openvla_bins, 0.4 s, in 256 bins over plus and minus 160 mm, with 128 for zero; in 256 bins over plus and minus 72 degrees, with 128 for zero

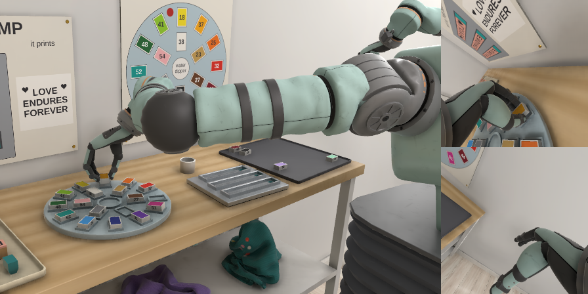R 424 -203 1301, -5 95 31, -54 -29 79, 81, tips 13 -10 103, 18 89 104, 3 90 105. L -248 59 946, -9 95 30, 94 -1 34, 14, tips 13 -26 104, 18 -52 105, 3 -53 105. Base. Camera 1199, 5 -95 -31

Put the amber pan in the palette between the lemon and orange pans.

128 128 128 128 128 128 255 128 128 128 128 128 128 128 128 128 128 129 129 128 127 128 0 128 128 128 128 128 128 128 128 128 128 128 128
